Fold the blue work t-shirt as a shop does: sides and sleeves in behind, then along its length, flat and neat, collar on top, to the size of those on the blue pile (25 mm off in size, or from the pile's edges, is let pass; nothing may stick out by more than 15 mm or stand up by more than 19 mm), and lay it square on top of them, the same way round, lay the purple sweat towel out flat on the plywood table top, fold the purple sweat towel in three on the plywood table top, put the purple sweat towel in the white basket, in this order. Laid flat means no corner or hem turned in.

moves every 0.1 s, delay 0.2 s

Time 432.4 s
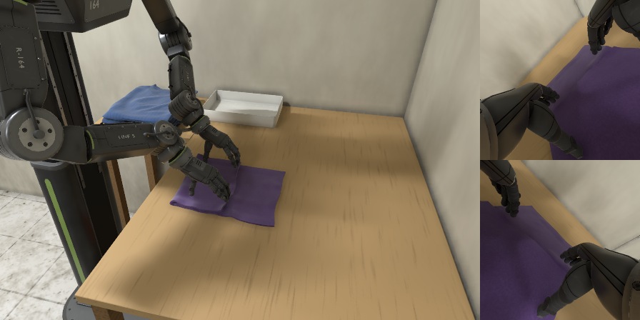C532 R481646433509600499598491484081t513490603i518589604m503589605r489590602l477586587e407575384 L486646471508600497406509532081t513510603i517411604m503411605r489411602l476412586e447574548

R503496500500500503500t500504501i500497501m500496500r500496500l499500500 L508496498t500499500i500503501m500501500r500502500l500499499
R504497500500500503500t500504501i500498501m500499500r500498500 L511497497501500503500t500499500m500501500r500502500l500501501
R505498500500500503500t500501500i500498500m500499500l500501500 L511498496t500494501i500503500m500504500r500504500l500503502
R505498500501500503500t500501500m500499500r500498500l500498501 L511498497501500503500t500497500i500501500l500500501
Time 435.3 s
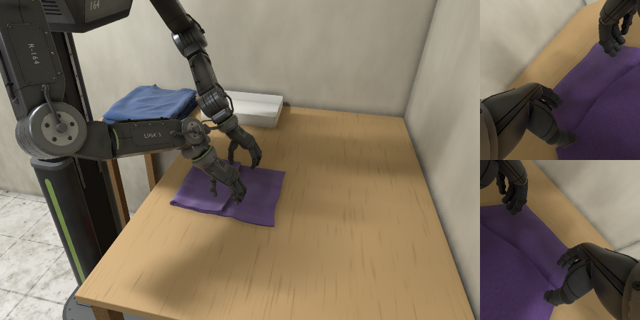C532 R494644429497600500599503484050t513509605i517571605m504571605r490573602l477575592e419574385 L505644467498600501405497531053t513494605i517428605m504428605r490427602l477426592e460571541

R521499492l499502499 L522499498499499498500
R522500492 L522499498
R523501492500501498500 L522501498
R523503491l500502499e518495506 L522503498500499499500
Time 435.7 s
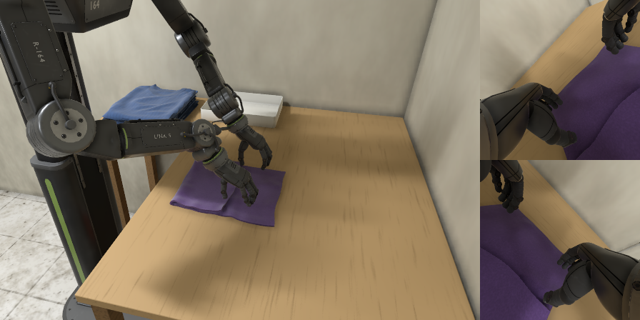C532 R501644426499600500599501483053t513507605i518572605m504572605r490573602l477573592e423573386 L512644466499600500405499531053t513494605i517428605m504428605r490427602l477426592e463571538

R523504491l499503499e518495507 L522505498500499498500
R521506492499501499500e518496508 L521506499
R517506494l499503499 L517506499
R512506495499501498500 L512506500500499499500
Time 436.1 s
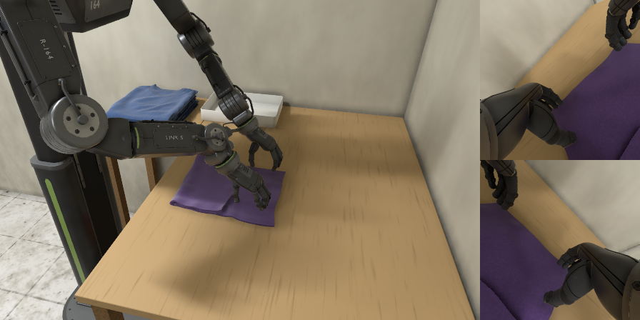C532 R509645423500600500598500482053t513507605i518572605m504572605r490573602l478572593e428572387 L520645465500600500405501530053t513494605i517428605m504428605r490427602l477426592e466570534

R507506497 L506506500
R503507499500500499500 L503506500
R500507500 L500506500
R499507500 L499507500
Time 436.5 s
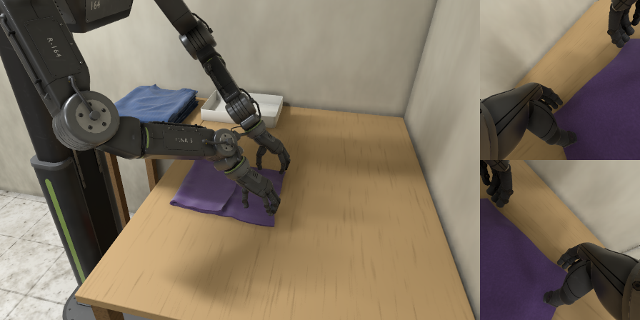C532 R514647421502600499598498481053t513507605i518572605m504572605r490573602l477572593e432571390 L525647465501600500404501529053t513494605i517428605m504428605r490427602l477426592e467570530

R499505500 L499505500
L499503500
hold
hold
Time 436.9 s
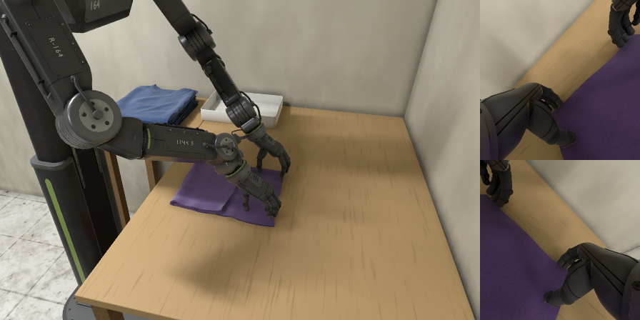C532 R514650421502600499598498481053t513507605i518572605m504572605r490573602l477572593e432572391 L525650465502600500404502529053t513494605i517428605m504428605r490427602l477426592e467570529

hold
L499500500
R498502501 L499502500
R498504501 L498505500
R497506501 L497506501
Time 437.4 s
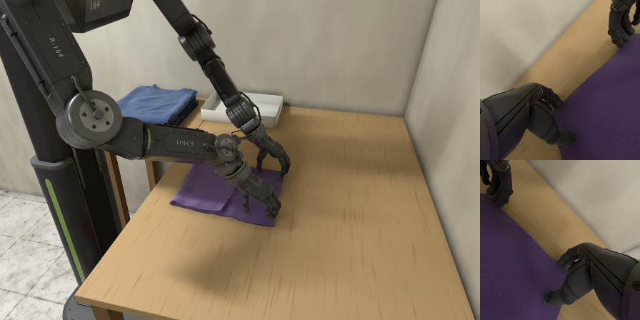C532 R514650421502600499598498481053t513507605i518572605m504572605r490573602l477572593e432572391 L525650465502600500404502529053t513494605i517428605m504428605r490427602l477426592e467570528

R497506500 L497506501
R497505500 L498505501
R498505500 L498505500
L499504500
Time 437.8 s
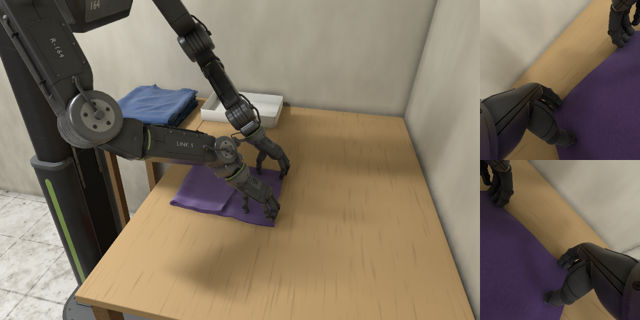C532 R514652422502600499598498481053t512507605i518572605m504572605r490573602l477572593e432572393 L525652465502600499404502529053t513493605i517428605m504428605r490427602l477426592e466571528

R499503500 L499503500
Lt500501500
L499502501
Rt501498500 Li501500500
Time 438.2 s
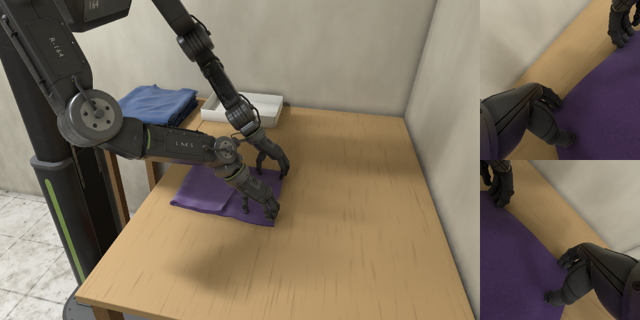C532 R514652422502600499598498481052t512508605i517572605m504572605r490573602l477572593e433572393 L525652465502600500404502529053t513493605i517428605m503428605r490427602l477426592e467571527

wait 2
Rt501501500i500499500m500499500r500496500l500500499 L498503501t500498500i500501500r500504500l500503500
R497502500t501511500i500494500m500497500r500494500l500496499 L497503501t500490500i500506500m500503500r500507500l500506500
R496503500t502520498i500490500m500494500 Lt501482498i499510500m500505500
R496503500t502524496i500487499m500493499r500496500 L496502501t501476496i499513499m500507499l500503499
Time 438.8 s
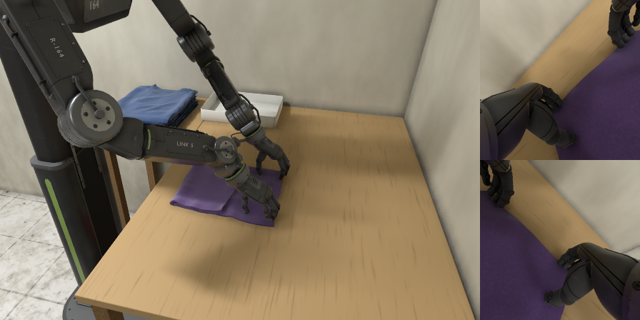C532 R514652422502600499598498481052t512507604i517572605m504572605r490571602l478571593e433572393 L525652465502600500404502529052t513493604i518428605m504428605r490429602l477428592e466571527

R496503499t502522495i500488498m500491499r500495500l499497499 L497503501t502477495i500512498m500508499r500504500l500504500
Rt501512497i500490498m500492499r500492500l499493500 L497502501t501488497m500508499r500507500l500507500
R496502499t500503499i500494499r500493500 L497502501t500497500i500505500
R495502500t499494502i500499500m500499501r500498500l500498500 L496502502t499506502i500500501m500502501r500502500l500502500
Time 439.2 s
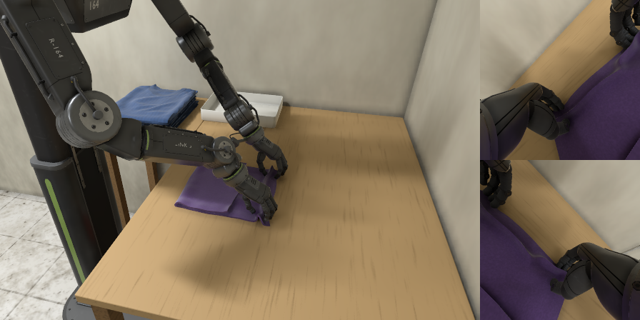C532 R513652422502600499598498481019t514530601i517560604m504563604r490564602l477566592e432573393 L524652465502600499404502529020t514470601i517441604m504435604r490435602l477434592e466571528

R495502500t499488503i500504501m500502501r500502500l500502500 L495502502t499512503i500496501m500500501r500498500l500498500
R495502500t499485503i500505501m500503501r500504500l500504500 L495502502500500500500t499514503i500495501m500499501r500496500l500496500
Ri500503501m500501501r500501500l500501500 L496503502i500497501m500501501r500499500l500499500
R496503500t500490502 L496503501t499510502
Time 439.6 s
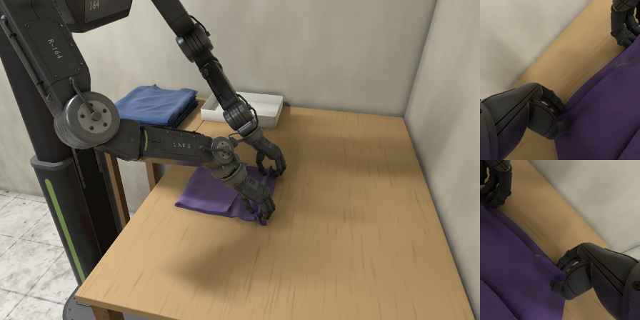C532 R512652422502600499598498481022t513526603i517559605m504562604r490561602l477563592e431573392 L523652465502600499404502529024t513475603i518440605m504437605r490438602l477437592e465571528

R496504500t500496502i500499501m500497501r500497500l500498500 L496504502t500504501i500501500m500504500r500503500l500503500
R495504500t501505500i500498500m500499500r500495500l500496500 L495504502t500496500i500503500m500501500r500506500l500505500
R495503500t501514497i500493498m500497499l500496500 L495504502t501487497i500507498m500503499
R495503500t502522493i500487497m500494498r500496500l500495500 L495503502t502480494i500511497m500504498l500504500
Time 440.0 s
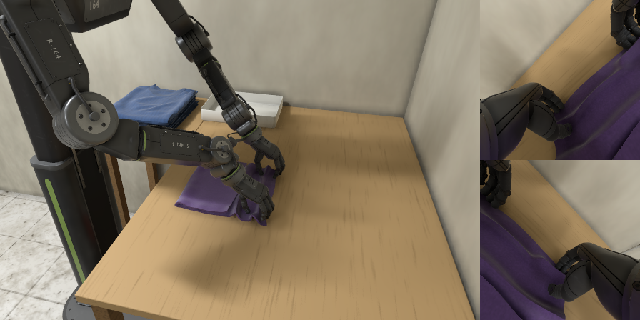C532 R512652422502600499598498481028t512520604i517561606m504562605r490561602l477563592e431573392 L523652465502600499404503529029t513480604i518439605m504438605r490439602l477437592e465572529

R496503500t502519494 L496503502t502481493i500511497m500505498r500502500
R496502500m500496500r500497500l500497500 Lt501487495i500508498m500505499r500502500l500502500
R495502500t501508497i499492498m500497500r500497500l500497500 L496502502t500493498i500507499m500504500r500502500l500502500
R495503501t501508497i499491498m500497500r500497500l500497500 L495503502r500502500l500502500
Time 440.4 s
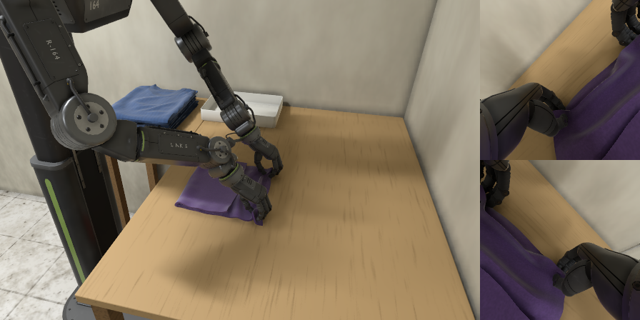C532 R511652422502600499598498481007t514536600i518554604m504556603r490556602l477558592e430573392 L522652466502600499404502529006t514463599i518446603m504442603r490444602l477442592e464572529

R495503500t501509497m500497500r500497500l500497500 L495503502t500494498i499508498m500504500r500502500l500503500
R495503500i500490498m500497500 L496503502t500493497i499509498m500504500r500503500l500503500
Rt501509496r500498500l500498500 L496503502t500492497
R496503500t501510496i500489497m500496499r500497500l500498500 L496503502m500504500
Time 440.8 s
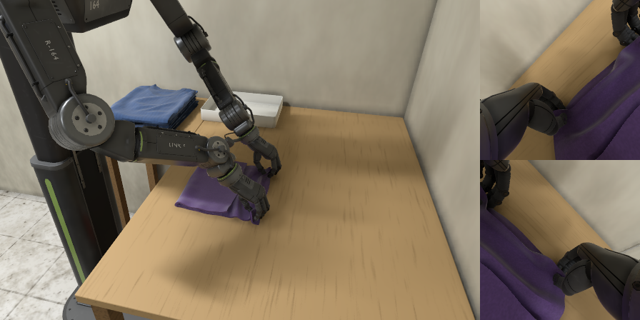C532 R510652423503600499598497481005t513537601i517554604m504555604r490553602l477554592e429573392 L521652466503600499404503529004t514462600i518447604m504444604r490446602l476445592e464572530

R495503500m500496499l500498500 L495504502i500510497m500504499r500502500l500502500
R495504500i499489497 L495504503t501491496m500505499
R494503500m500496499l500499500 L495504503
Rt501511495 L495503502
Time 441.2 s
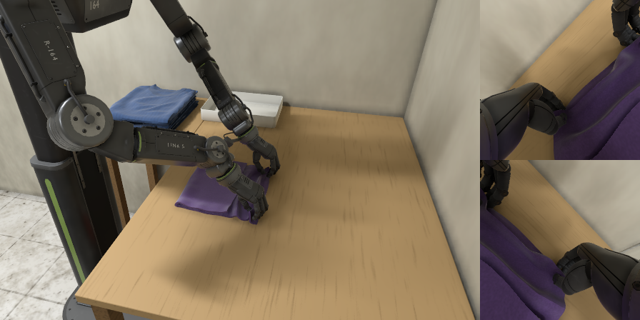C532 R509652423503600499598497481004t513537601i518554605m504554604r490551603l477552592e428574391 L520652466503600499404503529004t514462600i517447604m504445604r490449602l476447592e463572530

R494504500l500499500 L495503502t501490496l501501500
Ri500488496m500496499r500498500 L495503502
R495504499 L495504502r500501500
Li499511497m500505499
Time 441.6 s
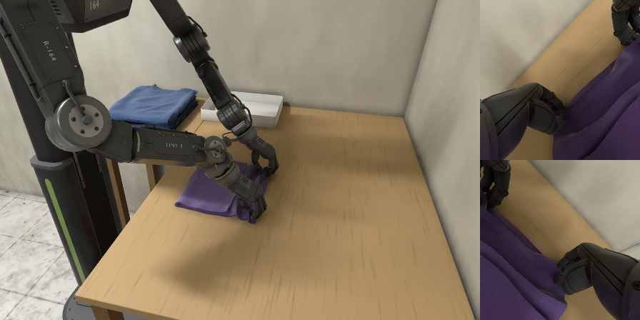C532 R508652423503600499598497481004t513537601i517554605m504553604r490551603l477551592e428574391 L519652466503600499404503529003t514462601i518447605m504446604r490450602l477448592e463572531

R496503499r500498499 L497503502
hold
Lt501489495i500512496r500501500l500501500
hold
hold
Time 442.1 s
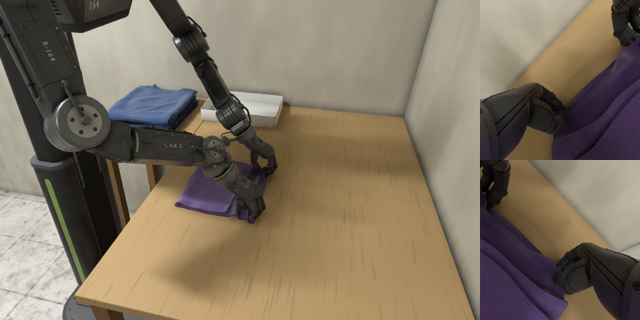C532 R507652423503600499598497481004t513537601i518553605m504553604r489551603l477551592e427574391 L519652466503600499404503529003t514462601i517447605m504446604r490451602l477449592e462573532

R498501499 L499502502m500505498
R499499499 L500499501
R500497499500500500500 L500497501501500500500
R501494499 L500494501500500499500
R501492500500500499500m500496499 L501492501
R501490500 L501490501500500499500m500505499
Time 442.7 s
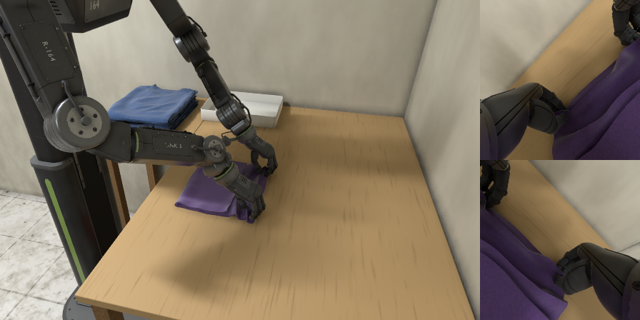C532 R507652423502600499598498481004t513537601i518553605m504553604r489550603l477551592e427574391 L519652466502600499404503529002t514462601i518448605m504446604r490451602l477450592e462572532

R500489500499501498500t501512495 L500489501500500499500
R500489500l500499500 L499488500r500501500l500501500
R499489501499500498500 L499488501500500498500
R498489501500500498500r500498500 L498488501500500498500m500505498
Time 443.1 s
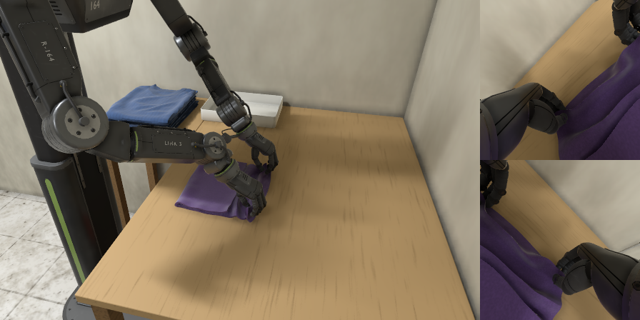C532 R508649423503600499598497481003t513537601i518553605m503553604r489550603l477551592e426573389 L519649467504600499404504529002t514462601i518448605m503447605r490451602l477450592e463572534

R497488501500500497500 L497488501499500497500
R495487501500500497500i499488497 L495487502499500497500
R493486502499500497500m500495498 L493487502499500497500
R492487503499500497500t502513494r500497499 L492488503499500497500
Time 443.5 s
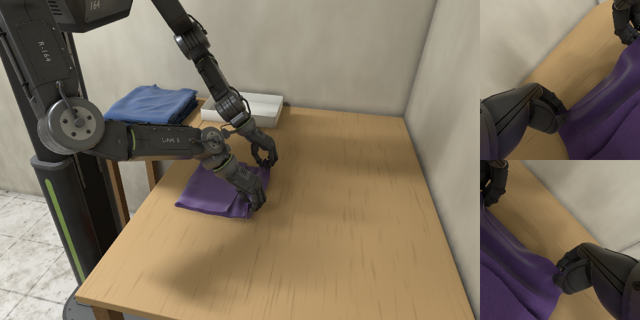C532 R508645423506600499598494481003t513537601i518553605m503553605r489550603l477550592e425573388 L519645467506600499405506529002t514462601i518448605m503447605r490452602l477451592e462572536

R491489503499500496500i500488496l500499500 L491489503499500497500
R490490503500500496500t502514494 L490490503499500496500
R489492503500500496500m500495498 L489492504499500496500i499512496
R488492504500500496500 L488493504499500496500
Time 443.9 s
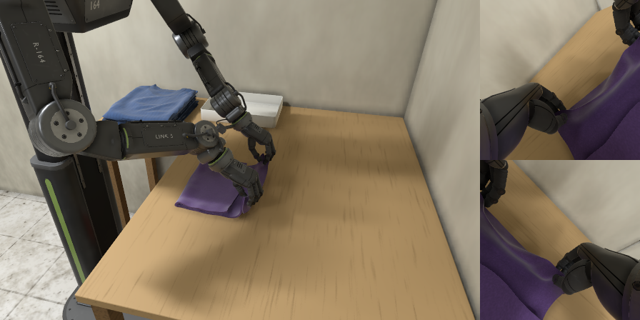C532 R506641424509600498598490481003t513536602i517552605m503552605r489549603l477550592e422574386 L517641468509600498405509529002t514462601i518448605m503447605r490452602l477451592e460572540

R487493504499500496500i499487496 L487493504499500496500t501488495
R485494505499500496500r501497499e489500496 L485494505499500497500e492499510
R484495505499500496500 L484495505499500496500e492499511
R483496505499500496500l500499500 L483496505499500496500r500501500
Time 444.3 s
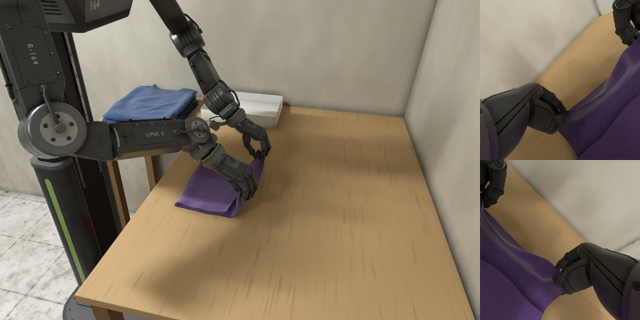C532 R503638425514599497597486481003t514537602i518552606m503552605r489549603l477549592e418574385 L514638469514599496405514529002t514462601i517449605m503447605r490452602l477451592e457572543

R483497505499500496500m501495498 L483497505499500496500t501488494l500501500
R483498505 L483498505499500496500
R483500505500500496500 L483500505499500496500
R484501504500500496500t502515494 L484501505499500496500
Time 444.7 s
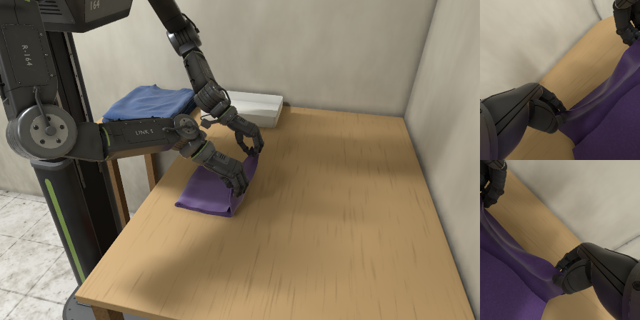C532 R498637426518598496596481481003t513536602i517552606m503552605r489549603l477548592e413574384 L509637471518598495406518529002t514462601i517448605m503447605r490453602l477451592e454572547

R484503504499500496500 L484503505499500497500
R484503504499500496500 L484503505499500497500
R484505505499500496500i500486495m500494498r500497499 L484505505499500497500
R485505505l500499500 L485505504499500496500
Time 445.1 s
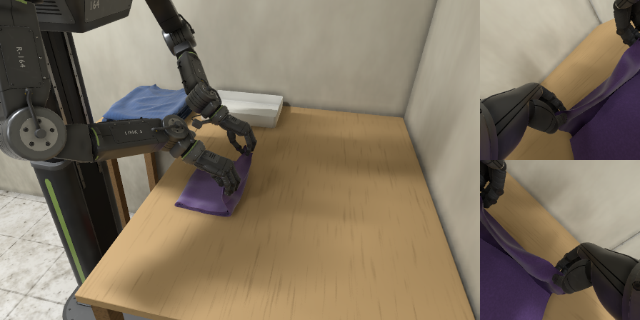C532 R493637428522597496596477481003t514537602i517552606m504552605r489549603l477548592e409575384 L504637472522597494407523528002t514462601i517448605m503447605r490453602l477452592e450573549

R485506504499500497500 L486505504499500496500
R486505504499500497500t501515493r500496499 L487505504499500497500
R487506503499500496500 L488506504499500497500
R489506503 L488506504499500497500
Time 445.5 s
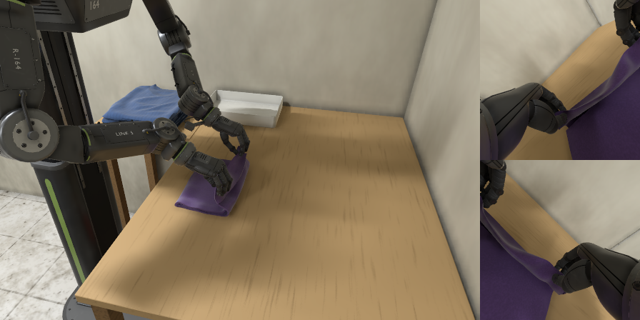C532 R488639430526596495595473482003t514537602i519552606m503552605r489549603l477547592e405576385 L499639474526596493408527528002t514462601i517448605m503447605r490453602l477452592e445573550

R489507503500500497500 L489507503499500497500
R490507503500500497500 L490507503
R490507503 L490508503499500498500
R491507503499500498500 L491507503499500498500
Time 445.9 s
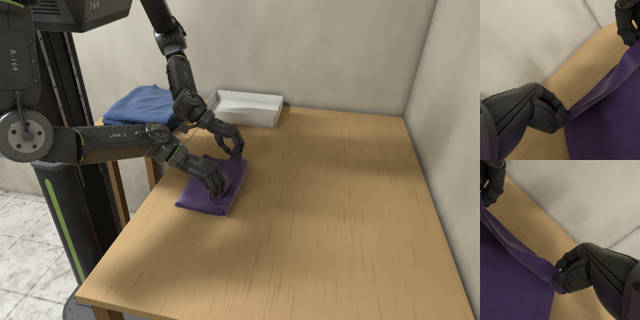C532 R484641430529595494594470482003t514537602i519552606m503552605r489548603l477547592e401577386 L495641475529595492409530528002t514462601i517448605m503447605r490453602l477452592e442574551

R492507503499500498500e499501502 L492507503499500498500
R493507502e499501502 L492507502500500498500
R494506502500500498500e499501502 L493506502500500498500
R494506502500500498500 L494506502
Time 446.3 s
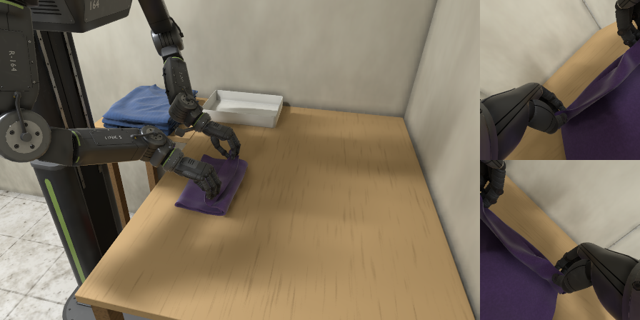C532 R482643432532595493593467482003t514537602i519552606m503552605r489548603l477547592e400577388 L493643476531595491410533528002t514462601i517448605m503447605r490453602l477452592e440574551

R494506501 L495506502499500498500
R494505501 L495505501
R496503501500500499500
hold
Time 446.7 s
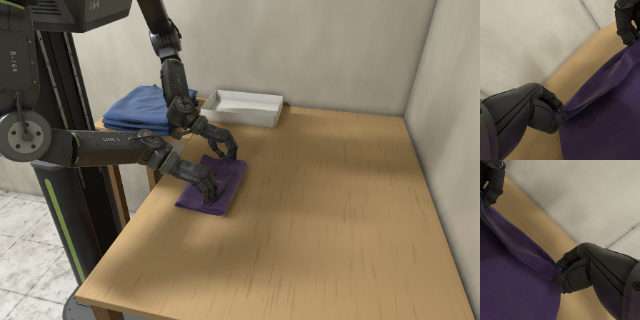C532 R480646432534594493592465482003t514537602i519552606m503552605r489548603l477547592e399577389 L491646477533594490410534528002t514462601i517448605m503447605r490453602l477452592e438575551

hold
hold
R498501500500500501500 L498500501501500501500t501488495
R497501500500500503500t500509496i498489496m500495498r501499499l500502500 L497501501501500502500t501494498i500509497m501504499r500499500l500498500
